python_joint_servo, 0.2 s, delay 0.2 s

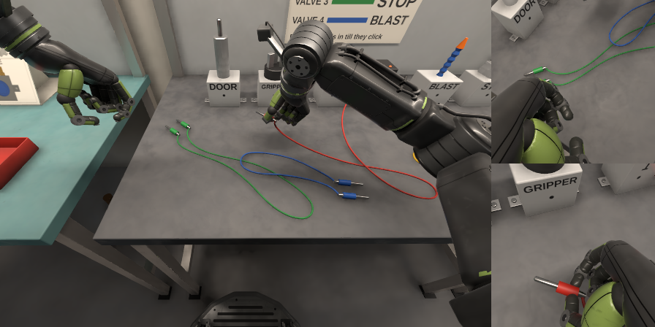R joints 83 27 -66 98 64 -103 115, 528 -63 60, -1 47 -88, 68 -64 -35, 1, tips 18 35 106, 19 58 107, 6 45 62, -11 42 56, -22 42 51. L joints 98 62 -67 99 114 -99 19, 397 253 155, -46 -10 -88, -76 55 34, 12, tips 17 -27 106, 18 -66 108, 6 -43 74, -10 -40 66, -22 -39 60. Torso joints 306. Base. Head 0 49. Camera 100 1 391, 65 0 -76, 0 -100 0
right.servo_j([1.450, 0.464, -1.143, 1.707, 1.109, -1.791, 2.010])
right.gripper.move(0.001)
right.move_thumb(0.018, 0.035, 0.106)
right.move_index(0.019, 0.058, 0.107)
right.move_middle(0.006, 0.045, 0.062)
right.move_ring(-0.011, 0.042, 0.056)
right.move_little(-0.022, 0.042, 0.051)
left.servo_j([1.714, 1.077, -1.175, 1.722, 1.990, -1.719, 0.333])
left.gripper.move(0.012)
left.move_thumb(0.017, -0.027, 0.106)
left.move_index(0.018, -0.066, 0.108)
left.move_middle(0.006, -0.043, 0.074)
left.move_ring(-0.010, -0.040, 0.066)
left.move_little(-0.022, -0.039, 0.060)
torso.move(0.306)
base.move(0.000, 0.000, 0.000)
head.move(0.000, 0.856)

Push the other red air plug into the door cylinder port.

right.servo_j([1.454, 0.301, -1.119, 1.481, 1.175, -1.782, 2.241])
right.gripper.move(0.000)
right.move_thumb(0.021, 0.053, 0.095)
right.move_index(0.022, 0.041, 0.097)
right.move_middle(0.006, 0.044, 0.063)
right.move_ring(-0.011, 0.043, 0.056)
right.move_little(-0.021, 0.041, 0.051)
left.gripper.move(0.013)
left.move_thumb(0.017, -0.027, 0.107)
left.move_middle(0.006, -0.043, 0.075)
left.move_ring(-0.011, -0.040, 0.066)
left.move_little(-0.021, -0.039, 0.060)
base.move(0.000, 0.000, 0.001)
head.move(-0.002, 0.854)
